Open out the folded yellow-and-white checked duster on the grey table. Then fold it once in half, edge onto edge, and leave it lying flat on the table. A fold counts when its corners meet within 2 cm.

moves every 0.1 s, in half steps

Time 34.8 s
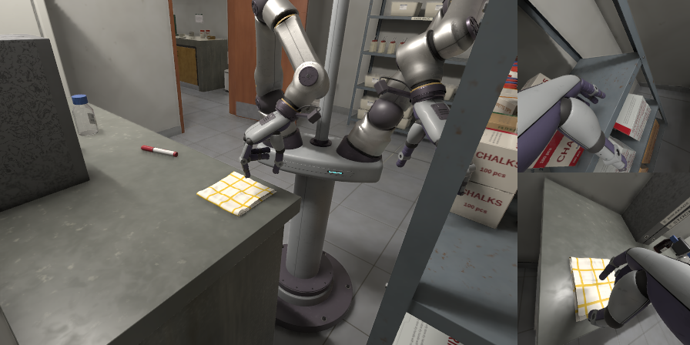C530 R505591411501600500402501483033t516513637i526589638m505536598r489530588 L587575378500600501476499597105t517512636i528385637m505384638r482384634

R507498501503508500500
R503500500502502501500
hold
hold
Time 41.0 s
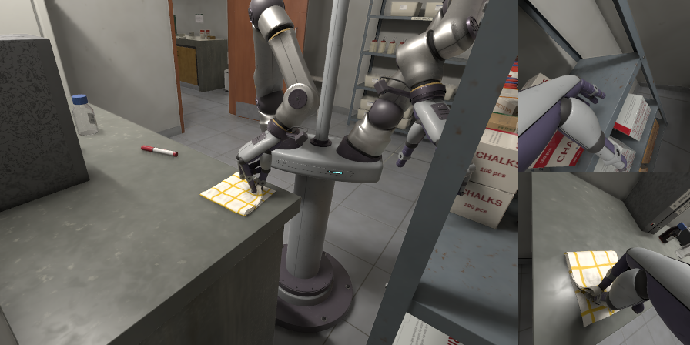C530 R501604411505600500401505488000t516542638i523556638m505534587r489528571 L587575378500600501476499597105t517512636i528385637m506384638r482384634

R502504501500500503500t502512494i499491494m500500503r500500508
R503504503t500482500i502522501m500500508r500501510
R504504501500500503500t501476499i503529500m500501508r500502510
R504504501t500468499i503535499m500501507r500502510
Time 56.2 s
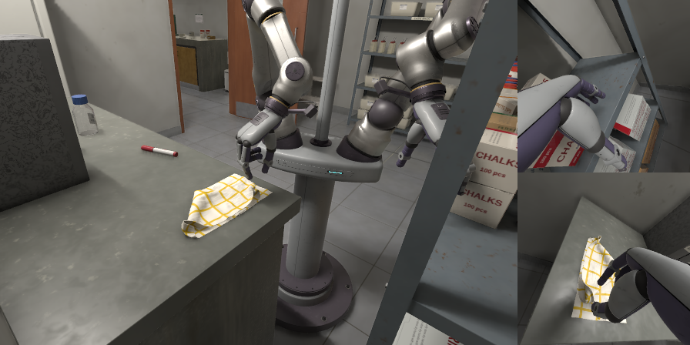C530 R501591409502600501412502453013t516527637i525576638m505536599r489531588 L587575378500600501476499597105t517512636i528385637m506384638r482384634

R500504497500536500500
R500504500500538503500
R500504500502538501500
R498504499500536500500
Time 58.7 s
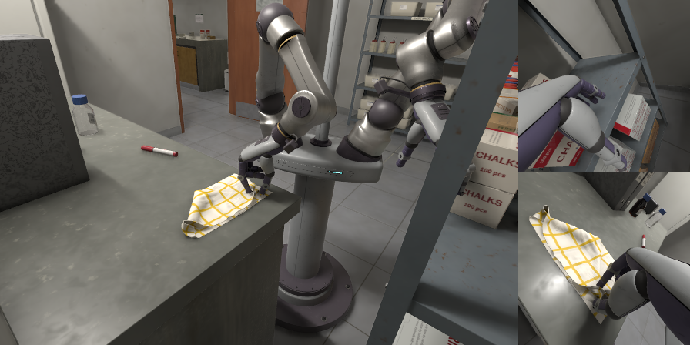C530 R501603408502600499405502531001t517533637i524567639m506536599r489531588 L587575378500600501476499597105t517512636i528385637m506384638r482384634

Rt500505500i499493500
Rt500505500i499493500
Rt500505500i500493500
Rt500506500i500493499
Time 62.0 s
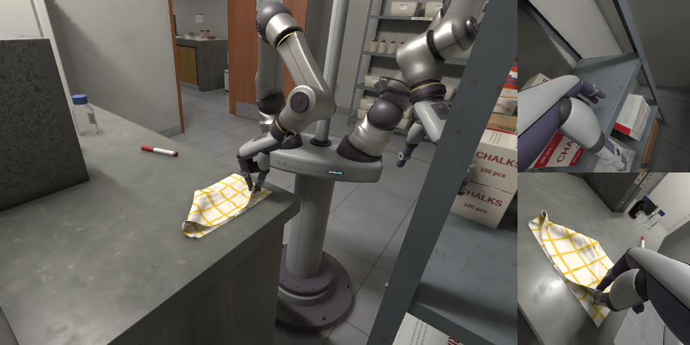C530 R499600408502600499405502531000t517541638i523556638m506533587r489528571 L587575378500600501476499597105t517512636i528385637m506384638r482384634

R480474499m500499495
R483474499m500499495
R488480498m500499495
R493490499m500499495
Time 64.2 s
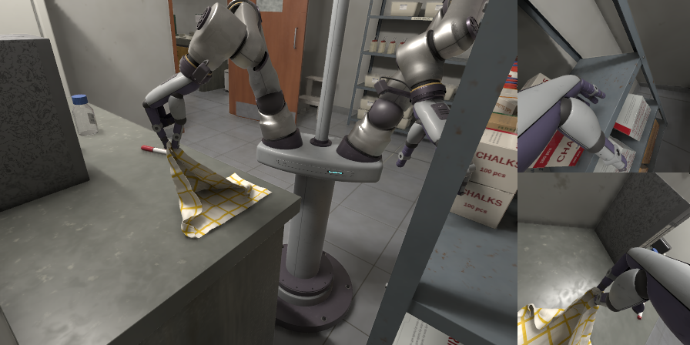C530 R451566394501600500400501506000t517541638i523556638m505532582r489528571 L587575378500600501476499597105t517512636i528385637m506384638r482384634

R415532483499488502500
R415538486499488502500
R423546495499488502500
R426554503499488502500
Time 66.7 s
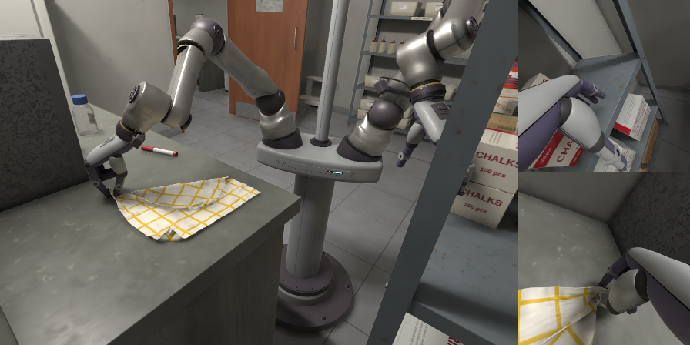C530 R411603401500600500401500483000t517541636i524564638m506534589r489529584 L587575378500600501476499597105t517512636i528385637m505384638r482384634

R480500499t500493501i501505500m500501504
R470500498t500498500i500499500m500502507
R466494497t499499500i500499500
R471478497
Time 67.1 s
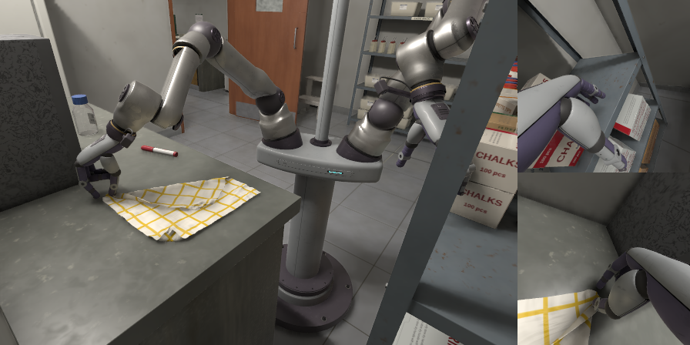C530 R405603401500600500401500483002t517534637i524568638m505536597r489530588 L587575378500600501476499597105t517512636i528385637m506384638r482384634

R485460496500498500500i500501500
R512454492500492500500
R541456485500484500500
R571464478500476500500
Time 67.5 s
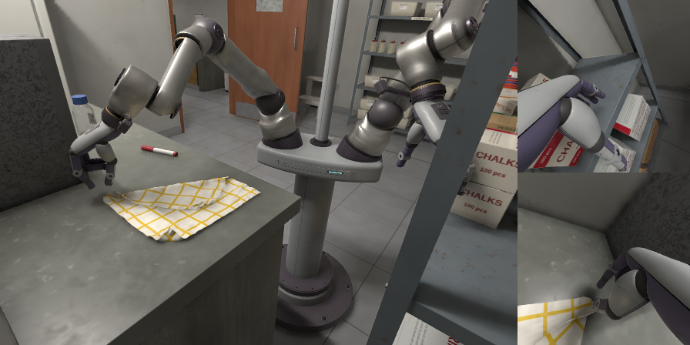C530 R407594399500600500403500477003t516533637i524569638m505537598r489530588 L587575378500600501476499597105t517512636i528385637m505384638r482384634

R587470474500468500500
R594472472500466500500
R594476472500466500500
R586484473500466500500
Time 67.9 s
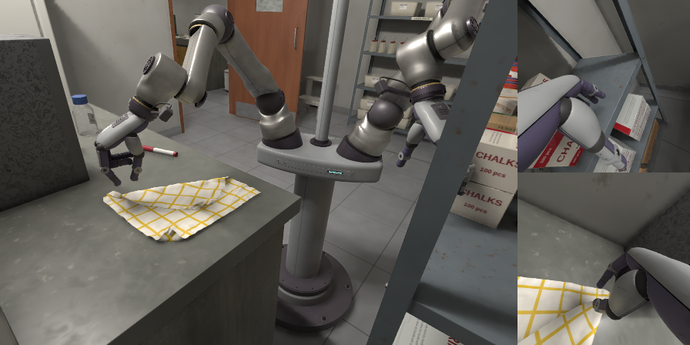C530 R427588393499600500412500453003t516533637i524569638m505537598r489530588 L587575378500600501476499597105t517512636i528385637m505384638r482384634

R576488472498466499500
R570496470500464497500
R564502470501464498500
R560504472500464500500
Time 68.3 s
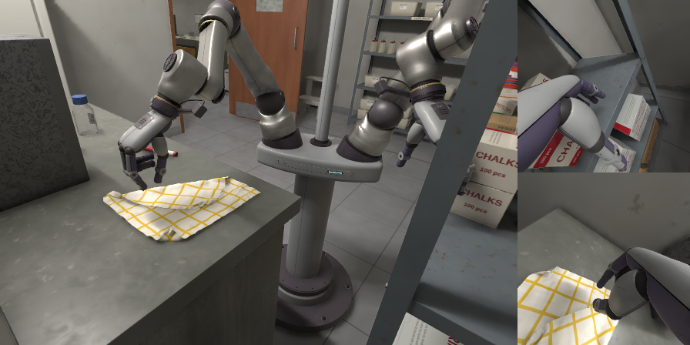C530 R443587386500600501427500432003t516533637i524569638m506537598r489530588 L587575378500600501476499597105t517512636i528385637m505384638r482384634

R559504474498466499500
R548502477498470499500
R537502481498478499500
R521502491501488498500
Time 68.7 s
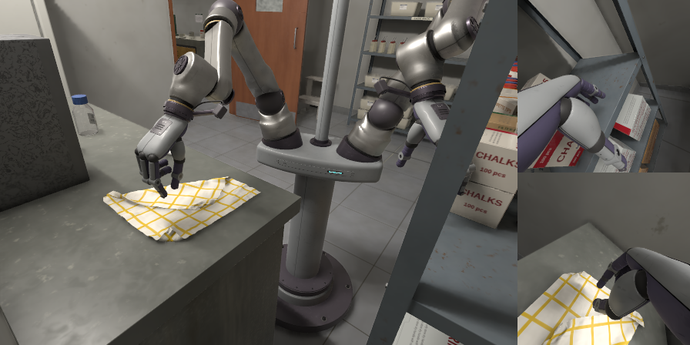C530 R454587381500600500444500417003t516533637i524569638m505537598r489530588 L587575378500600501476499597105t517512636i528385637m506384638r482384634

R507502498501496498500
R500500500
hold
R498502496500498500500t500497500i500503500
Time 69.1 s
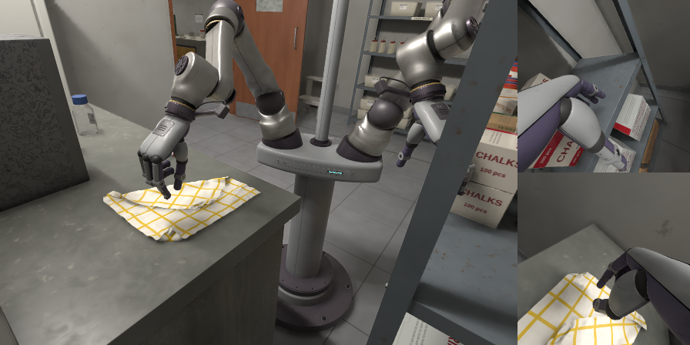C530 R455587381500600500446500416003t516533637i524569638m506537598r489530588 L587575378500600501476499597105t517512636i528385637m506384638r482384634

R499512476500490500500t500492500i501508500
R499524455499482502500t500491500i501509500
R500534435497474500500
R498540428497470500500
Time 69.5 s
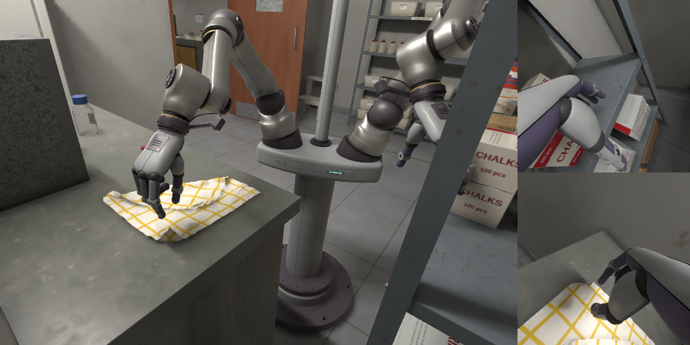C530 R454593370500600500459500409016t516524637i525578638m505537598r489531588 L587575378500600500476500597105t517512636i528385637m505384638r482384634

R499542439499476502500i500501500
R499540460499484502500
R501538480
R499534492
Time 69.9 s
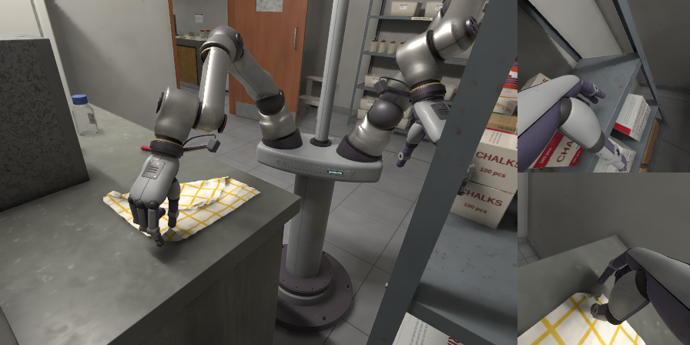C530 R454602363500600499469499405017t516524637i525579638m505537598r489531588 L587575378500600501476499597105t517512636i528385637m505384638r482384634

R502520486
R504508477
R506502471
R505500470
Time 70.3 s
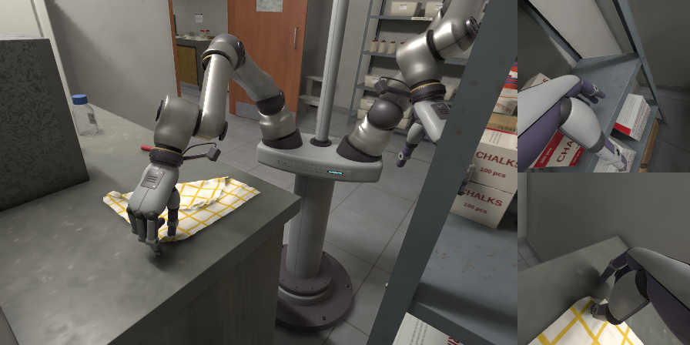C530 R455604358500600499468499405017t516524637i525579638m506537598r489531588 L587575378500600501476499597105t517512636i528385637m506384638r482384634

R504500467500498500500
R506498468
R506500468
R505496470
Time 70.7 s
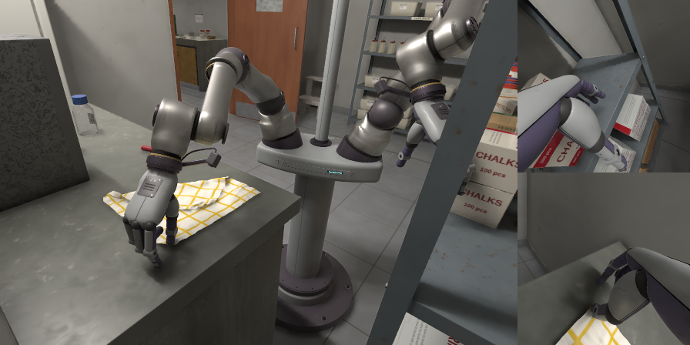C530 R456604351500600499469499405017t516524637i525579638m505537598r489531588 L587575378500600501476499597105t517512636i528385637m506384638r482384634

R502486476
R503468484t500503500i500497500
R501456496499504502500t501507499i500493499m500499499r500500499
R499448507500508500500t500502500i500498500m500500501r500501500
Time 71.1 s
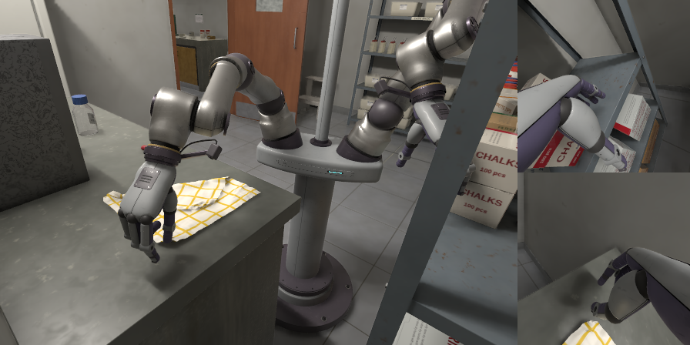C530 R457596348499600499467499405011t517528636i525574638m506536598r489531588 L587575378500600501476499597105t517512636i528385637m506384638r482384634

R493456530501518498500r500500501
R491468548501530498500m500500501r500500501
R492476553500532500500
R495484543502526501500
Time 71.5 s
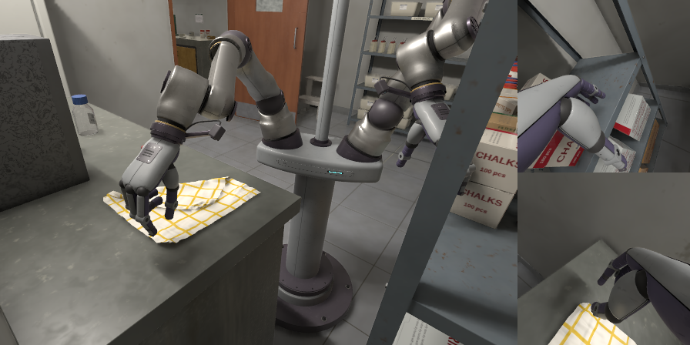C530 R455589358500600499449499414013t516526637i525576638m505536599r489531589 L587575378500600501476499597105t517512636i528385637m505384638r482384634

R497490526501514498500
R499498507501506498500
hold
hold
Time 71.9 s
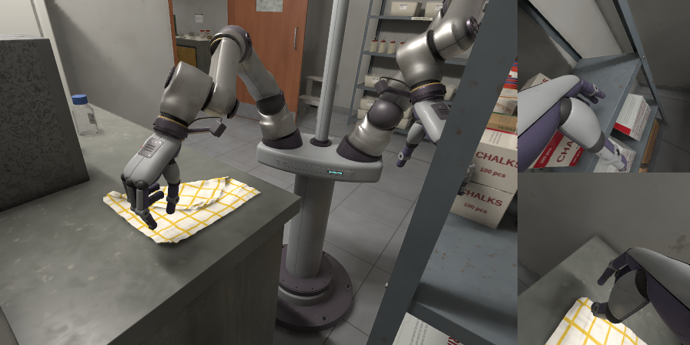C530 R455589360500600500445500416013t516526637i525576638m505536599r489531589 L587575378500600501476499597105t517512636i528385637m505384638r482384634

hold
R504500508500508500500
R506500515500520500500
R509500526500534500500
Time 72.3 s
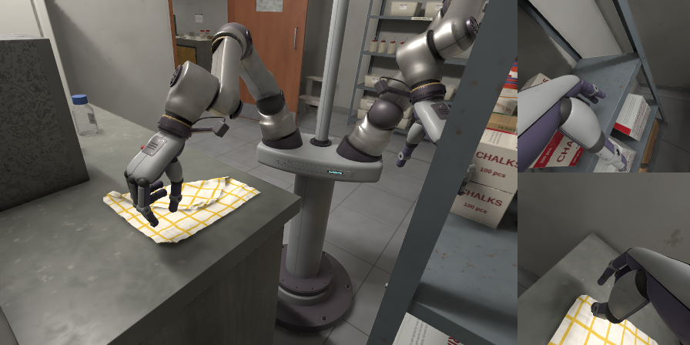C530 R456589362500600500437500423013t516526637i525576638m506536599r489531589 L587575378500600501476499597105t517512636i528385637m506384638r482384634

R513502534500546500500
R515502538500552500500
R516504540503554500500
R515502541503554500500
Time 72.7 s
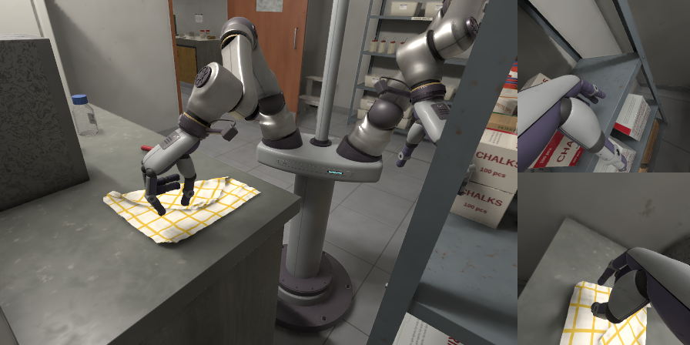C530 R459589371500600500412500452013t516526637i525576638m505536599r489531589 L587575378500600501476499597105t517512636i528385637m506384638r482384634

R516502540501552498500
R515504541501554498500
R516504540503554500500
R516504540503554500500
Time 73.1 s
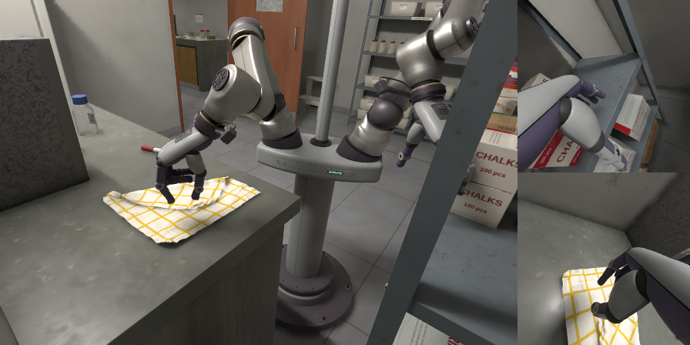C530 R462590379501600500400501491013t516526637i525576638m506536599r489531589 L587575378500600501476499597105t517512636i528385637m506384638r482384634

R516504540501552498500
R513504540501552498500
R515502538501554498500
R517502538501552498500
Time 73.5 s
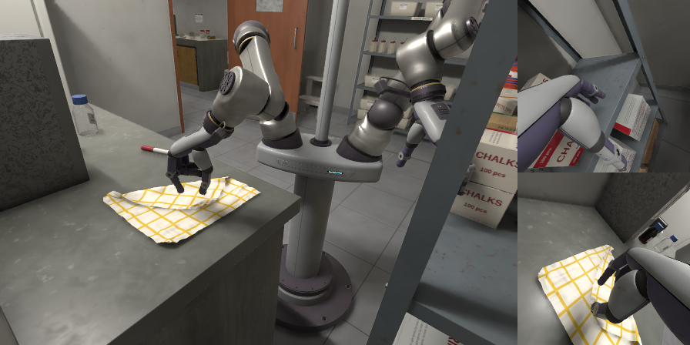C530 R465590388502600499405502531013t516526637i525576638m506536599r489531589 L587575378500600501476499597105t517512636i528385637m506384638r482384634

R516504537501550498500
R511504530503540500500
R507502519503526500500
R504500508500512500500
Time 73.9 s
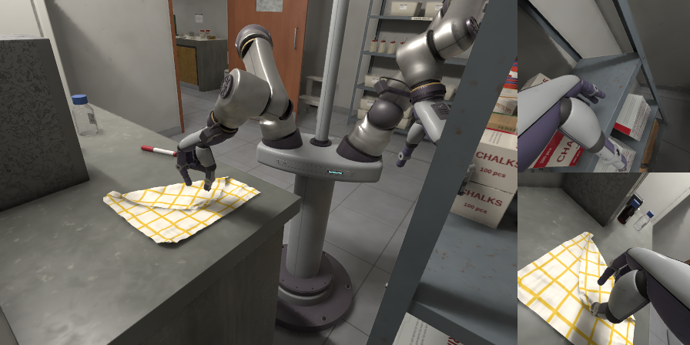C530 R468590394501600499416502554013t516526637i525576638m506536599r489531589 L587575378500600501476499597105t517512636i528385637m506384638r482384634

hold
hold
R500502500
hold
R500502500500502500500t500503500i500497500
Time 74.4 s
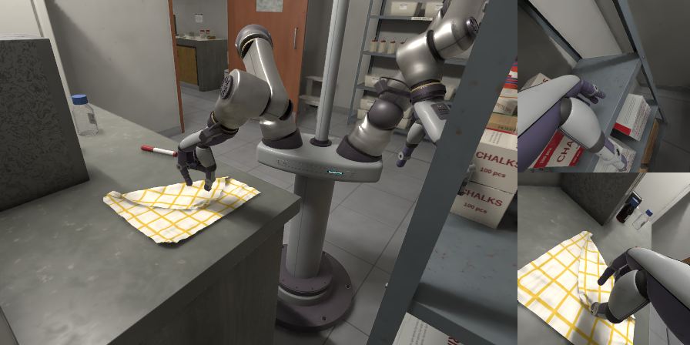C530 R468591394501600499416502554013t516526637i525576638m505536599r489531589 L587575378500600501476499597105t517512636i528385637m505384638r482384634

R503512503500510500500i500497499m500500499r500500499
R505526504501518498500t500508498i499493498m500499496r500499496
R508540506501526498500t500502500i500498500m500500499r500500499
R508544506500528500500t501505499i500495499m500499498r500499498
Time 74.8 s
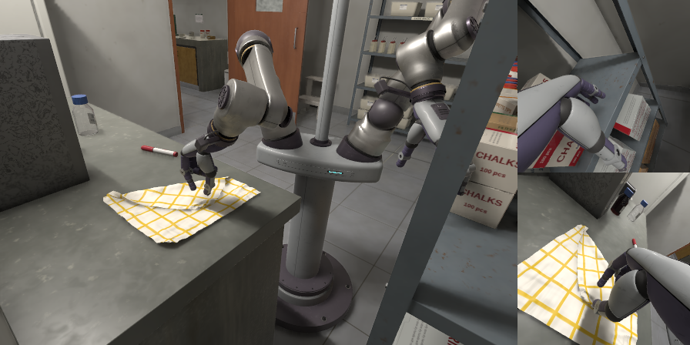C530 R469596395502600499424502565005t517532636i524570637m505536596r489530586 L587575378500600501476499597105t517512636i528385637m505384638r482384634

R506542505500522500500t501508498i500492498m500498495r500499495
R503532503500510500500t500498501i500502501m500501502r500500502
R502524501m500501503r500501503
R500518500
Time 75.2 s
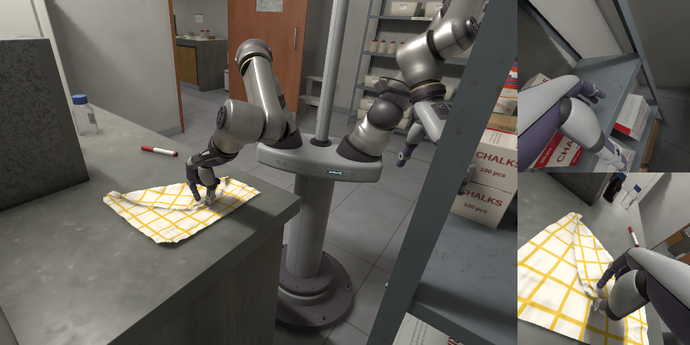C530 R470603395501600499431502572004t517532637i524570638m506536597r489530587 L587575378500600501476499597105t517512636i528385637m506384638r482384634

Rt500497500
hold
Rt500505500i500498500
R500502500i500496500
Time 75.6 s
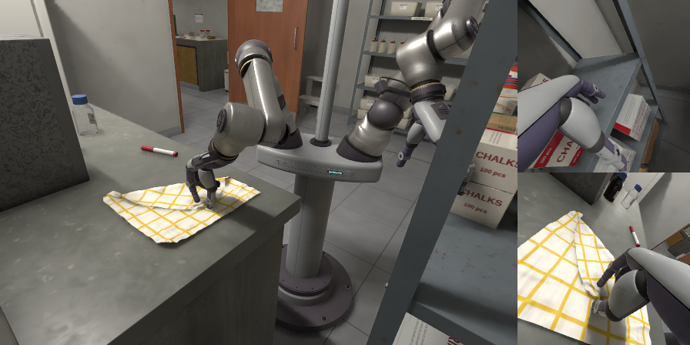C530 R469604395501600499430502572005t517532637i524571638m505536598r489531588 L587575378500600501476499597105t517512636i528385637m506384638r482384634

Rt500505500i500495500
Rt500505500i500495500
Rt500505500i500495500
Ri500495500
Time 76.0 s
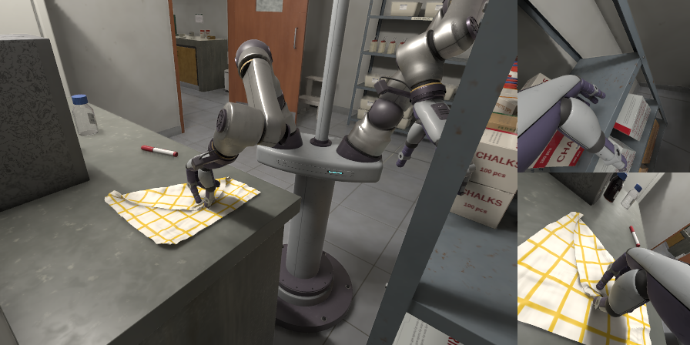C530 R469604395501600499430502572000t517537637i524565638m506536598r489531588 L587575378500600501476499597105t517512636i528385637m505384638r482384634

Rt500505500i500495500
Rt500506500i500495500
Ri499495500
Rt499507499i499495500
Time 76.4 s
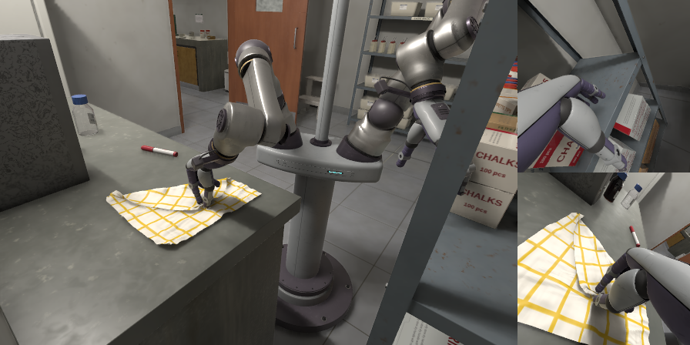C530 R469604395501600499430502572000t518540638i523559638m506537599r489531588 L587575378500600501476499597105t517512636i528385637m506384638r482384634

Rt499508499i500494500
Rt499508499i500494499
Rt499508499i500494498
Rt499510499i500496499
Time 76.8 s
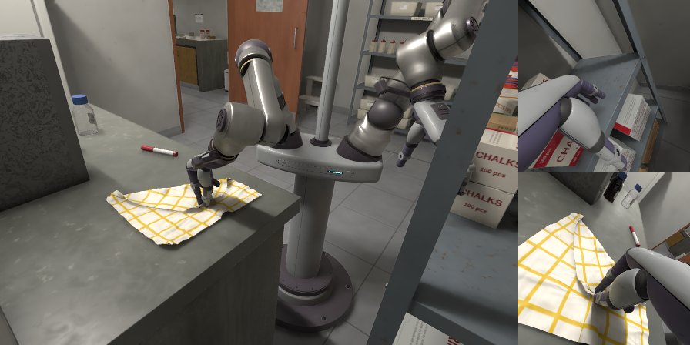C530 R469604395501600499430502572000t518542639i523557639m505537599r489531588 L587575378500600501476499597105t517512636i528385637m506384638r482384634

Rt499510497i499492497m500499498r500500499
Rt500515495i499486495m500498495r500499495
Rt500519492i498481492
Rm500498495r500499495
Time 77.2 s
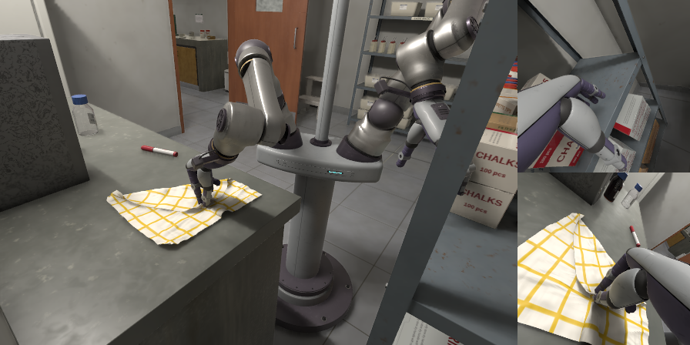C530 R469604395501600499430502572000t517543638i523556638m505537597r489530584 L587575378500600501476499597105t517512636i528385637m505384638r482384634

Rm500498495r500499495
Rm500498495r500499495
Rt501519494m500498495r500499495
Rr500499495
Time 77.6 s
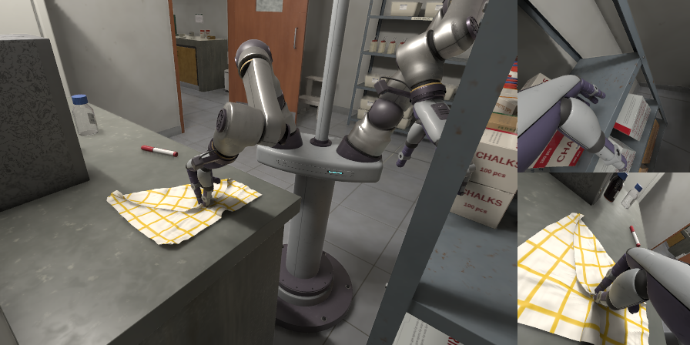C530 R469604395501600499430502572000t517543638i523556638m506536597r489529578 L587575378500600501476499597105t517512636i528385637m506384638r482384634

Rm500498495r500499495
Rr500500495
Rr500500495
Rm500498495
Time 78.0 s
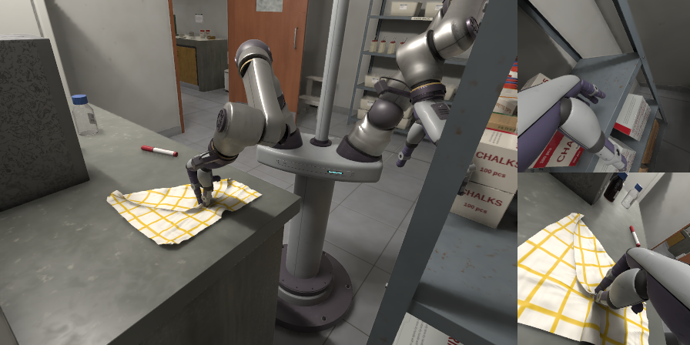C530 R469604395501600499430502572000t517543638i523556638m506536596r489528571 L587575378500600501476499597105t517512636i528385637m506384638r482384634

hold
hold
R497494503m500498495
R495486509
R491476514
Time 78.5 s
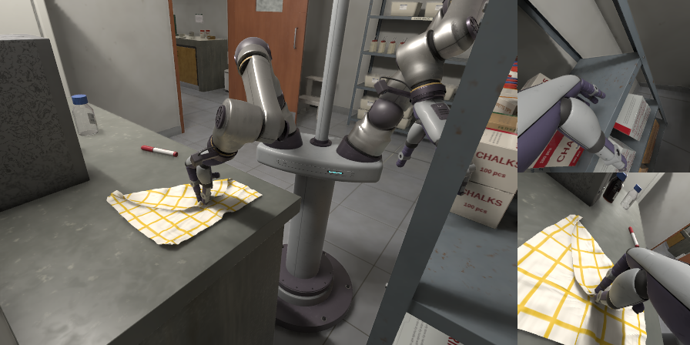C530 R469602397501600499430502572000t517543638i523556638m506536596r489528571 L587575378500600501476499597105t517512636i528385637m505384638r482384634

R488472514m500498495
R488472514
R491480511
R495490506m500498495
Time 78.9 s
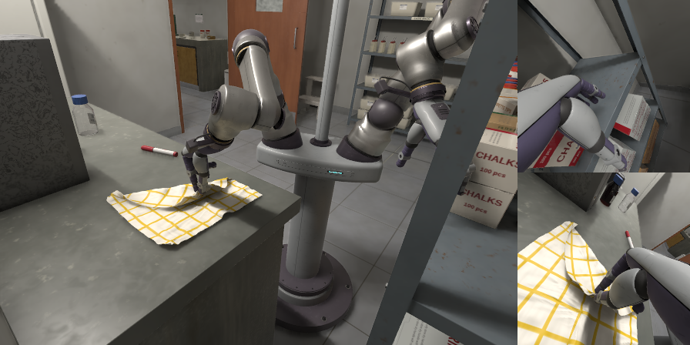C530 R467597399502600499430502572000t517543638i523556638m505536595r489528571 L587575378500600501476499597105t517512636i528385637m505384638r482384634

hold
hold
R495486506500502500500m500498495
R490472515500504500500
